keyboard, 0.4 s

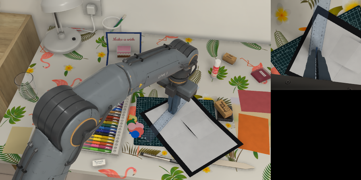R 136 881 641, 0 100 0, 77 0 -63, 3. Camera 1649, 0 77 64, 100 0 0

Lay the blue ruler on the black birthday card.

> z20
